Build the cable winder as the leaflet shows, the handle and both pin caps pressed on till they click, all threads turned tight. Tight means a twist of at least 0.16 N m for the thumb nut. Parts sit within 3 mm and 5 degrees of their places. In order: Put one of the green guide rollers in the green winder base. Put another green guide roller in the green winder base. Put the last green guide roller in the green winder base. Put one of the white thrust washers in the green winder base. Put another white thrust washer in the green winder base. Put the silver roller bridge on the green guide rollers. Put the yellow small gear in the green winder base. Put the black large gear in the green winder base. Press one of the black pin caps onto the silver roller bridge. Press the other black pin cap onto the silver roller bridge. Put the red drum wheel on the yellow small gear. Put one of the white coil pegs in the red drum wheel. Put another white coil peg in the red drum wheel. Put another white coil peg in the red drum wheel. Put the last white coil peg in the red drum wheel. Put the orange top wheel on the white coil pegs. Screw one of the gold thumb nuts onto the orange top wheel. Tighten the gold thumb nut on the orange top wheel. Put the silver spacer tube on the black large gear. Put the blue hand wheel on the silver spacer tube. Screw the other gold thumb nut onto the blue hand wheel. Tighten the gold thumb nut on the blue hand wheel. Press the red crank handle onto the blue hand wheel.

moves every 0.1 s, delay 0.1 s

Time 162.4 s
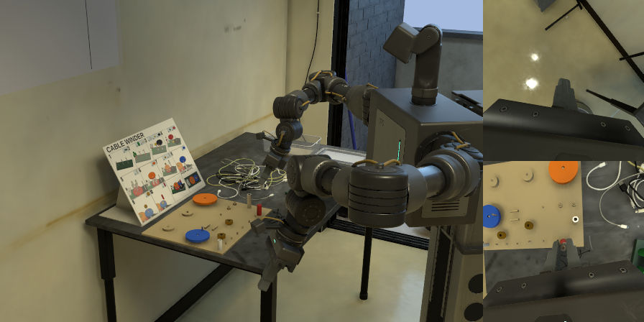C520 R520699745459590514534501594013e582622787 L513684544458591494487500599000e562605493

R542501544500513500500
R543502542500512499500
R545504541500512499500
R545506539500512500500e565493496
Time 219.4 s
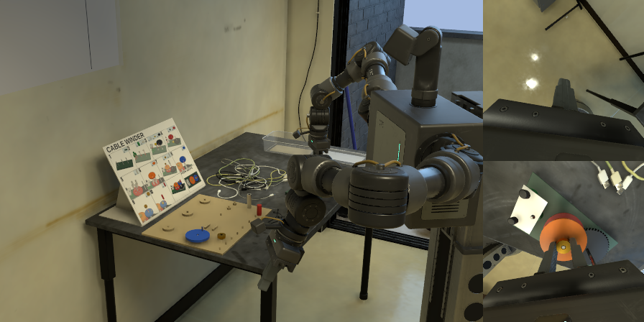C520 R573711803500600500489500599025e616599786 L513683544458591494487500599000e562605493

R500500500500559500500e508508501
R500500500500558500500
R500500500500558500500
R499500500500559500500
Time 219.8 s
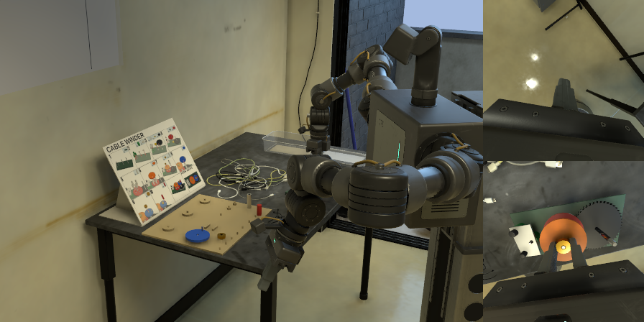C520 R573711803500600500570500572025e618602787 L513684544458591494487500599000e562605493

R499500500500559500500e508508500
R499500500500559500500
R499500500500558500500
R500500500500559500500
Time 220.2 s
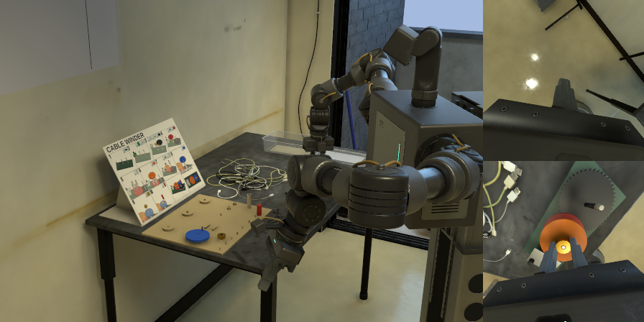C520 R573711803500600500599500511025e620605787 L513684544458591494487500599000e562606493

R499500500500559500500e504510501
R499500500500559500500
R499500500500558500500
R499500500500558500500
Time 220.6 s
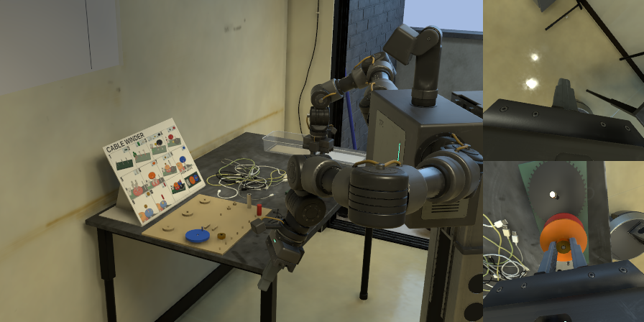C520 R573711803500600500571500430025e622608787 L513683544458591494487500599000e562605493

R499500500500558500500e505508500
R499500500500559500500
R499500500500559500500
R499500500500558500500e504508500
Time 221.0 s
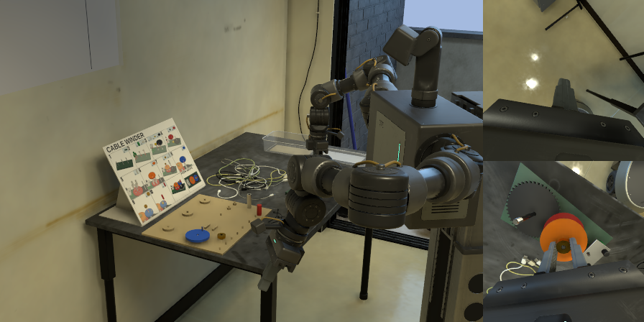C520 R573711803500600500501500400025e623611787 L513683544458591494487500599000e562605493

R499500500500559500500
R499500500500558500500
R499500500500558500500e504509501
R499500500500559500500
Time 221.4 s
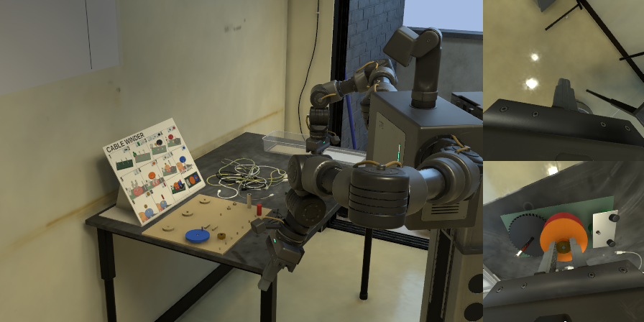C520 R573711803501600500430500429025e625615787 L513683544458591494487500599000e562605493

R499500500500559500500
R499500500500555500500
R499500500500536500500
R499500500500516500500
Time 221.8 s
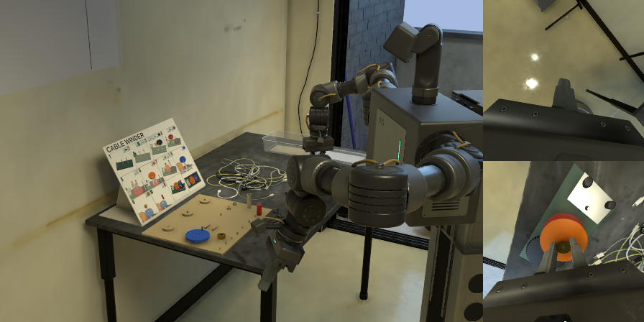C520 R573711803501600500400501490025e625617787 L513684544458591494487500599000e561605493

hold
hold
R500500500500500500510
hold
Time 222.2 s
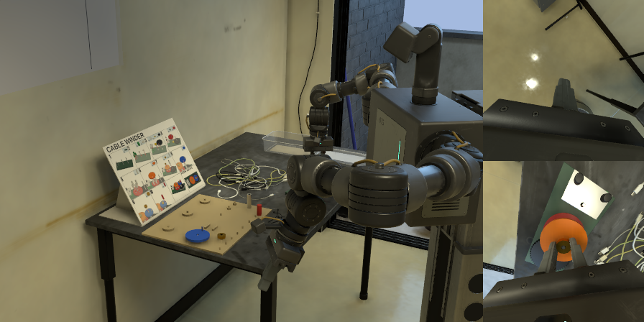C520 R573711803501600500400501493025e625617787 L513684544458591494487500599000e562605493

hold
hold
R500500500500496500500
R500500500500478500500
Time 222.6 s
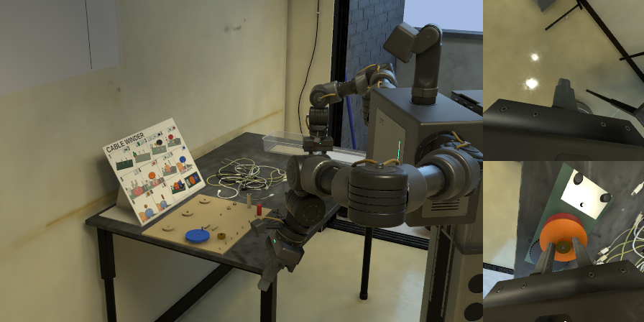C520 R573711803501600500400501493035e625617787 L513684544458591494487500599000e562605493

R500499500500457500500
R500499500500445500500
R500500500500442500500e498494500
R500500500500441500500
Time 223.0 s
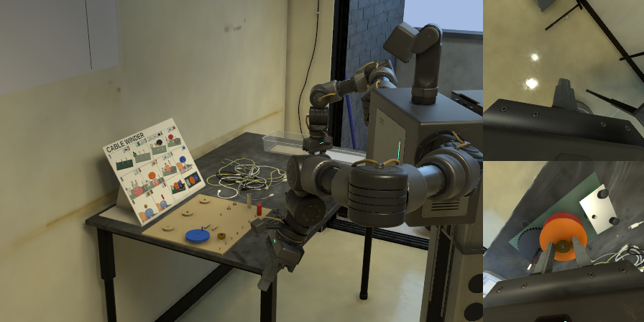C520 R573711803501600500419501441035e624614787 L513684544458591494487500599000e562605493

R500500500500441500500
R501499500500441500500
R500500500500442500500e499493500
R500500500500442500500
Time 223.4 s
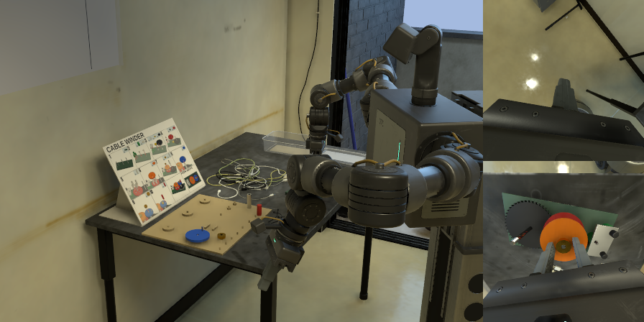C520 R573711803500600500485500401035e623611787 L513683544458591494487500599000e562605493

R500500500500442500500
R500500500500442500500
R500500500500442500500e497494500
R500500500500442500500
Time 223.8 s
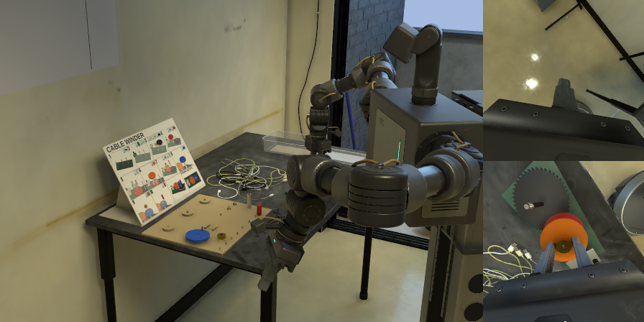C520 R573711803500600500566500425035e622608787 L513684544458591494487500599000e562605493

R500500500500442500500
R500500500500441500500
R500500499500442500500e496495500
R500499499500441500500
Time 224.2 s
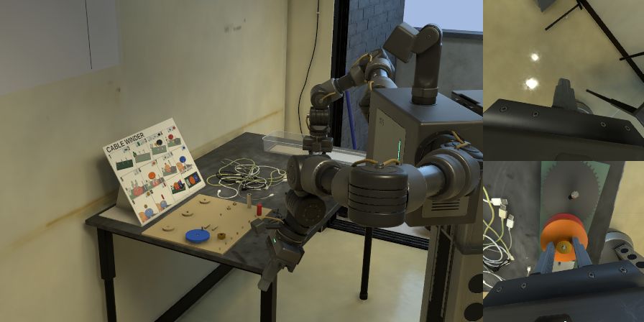C520 R573711803500600500600500494035e620605787 L513684544458591494487500599000e561605493

R500499500500442501500
R500500500500442501500
R500500500500441500500e497493499
R500500500500442500500
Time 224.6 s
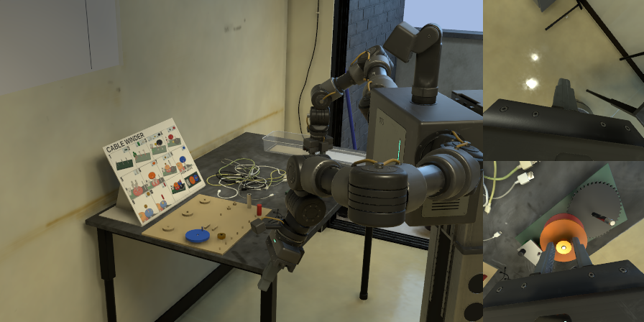C520 R573711803499600500581501559035e619602787 L513684544458591494487500599000e561605493

R500500500500441500500
R501500500500442500500
R500500500500442500500e494495500
R500499500500442500500
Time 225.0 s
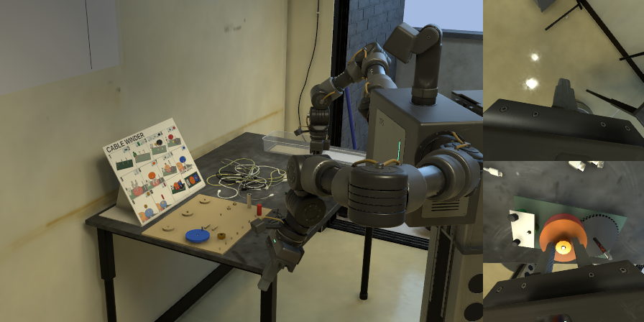C520 R573711803500600500516500599035e616600786 L513684544458591494487500599000e562605493

R500499500500441500500
R501500500500441500500
R500500500500445501500
R500500500500464500500e498496499
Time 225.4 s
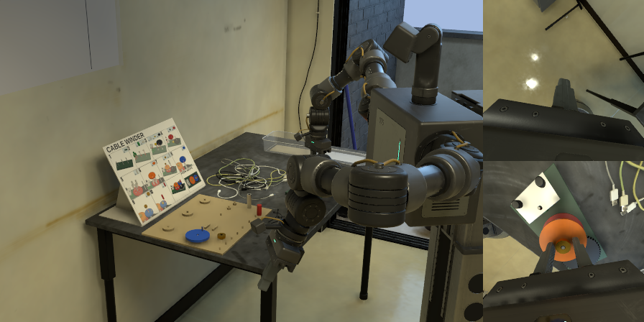C520 R573711803500600500441501581035e613597786 L513684544458591494487500599000e561605493

R500500500500484500500
R500500500
R500500500500500500465
hold
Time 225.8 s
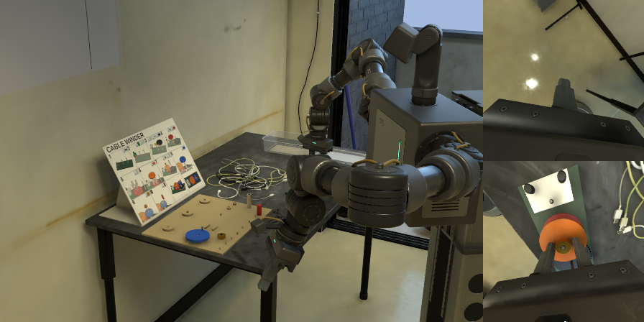C520 R573711803500600500424500565035e613596786 L513684544458591494487500599000e562605493

hold
hold
hold
hold
R500499500500504500500
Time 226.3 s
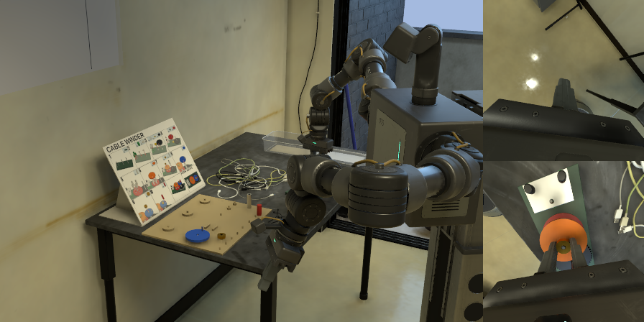C520 R573711803500600500425501566025e613596786 L513684544458591494487500599000e562605493

R500500500500522500500
R500500500500543500500
R500500500500557500500e509507501
R500500500500559500500
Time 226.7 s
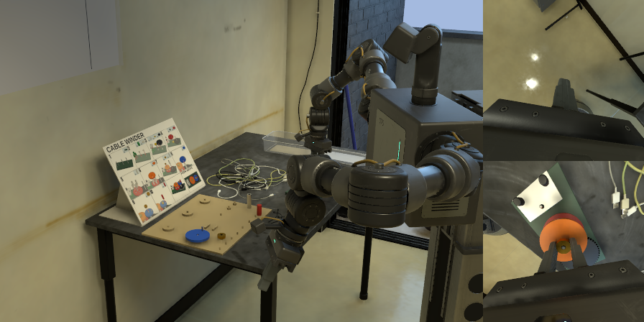C520 R573711803500600499463501593025e614598786 L513684544458591494487500599000e562605493

R499500500500560500500
R500500500500559500500
R499500500500560500500e507509501
R500500500500560500500
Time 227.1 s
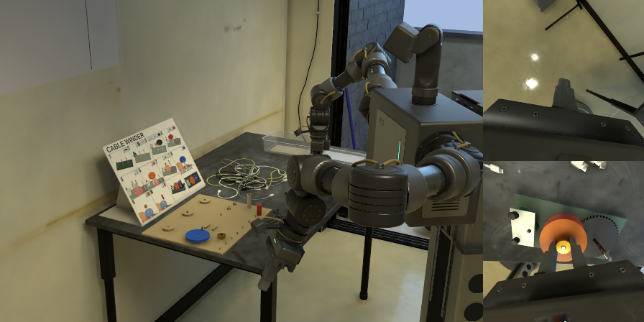C520 R573711803500600499531501595025e616600787 L513684544458591494487500599000e562605493

R500500500500560500500
R500500500500560500500
R500500500500560500500e507508500
R499500500500560500500
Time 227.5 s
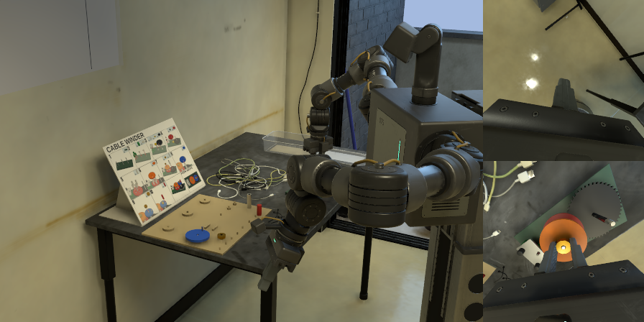C520 R573711803500600500594500534025e619603787 L513684544458591494487500599000e562605493

R499500500500560500500
R499500500500560500500e505509501
R499500500500560500500
R499500500500560500500
